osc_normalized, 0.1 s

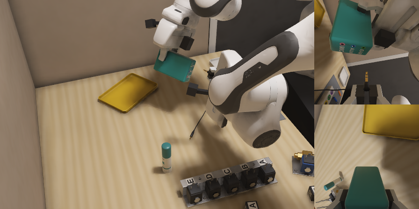R 618 -185 181, 46 26 -85, -52 -69 -50, 40. L 507 -72 179, 20 -98 -1, -20 -5 98, 6. Camera 755 785 818, -8 -76 -64, -99 13 -4

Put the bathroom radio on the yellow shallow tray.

[-0.020, -0.003, 0.001, 0.012, 0.002, -0.031, 1.00, 0.022, -0.024, -0.002, -0.006, 0.029, 0.000, 0.99]
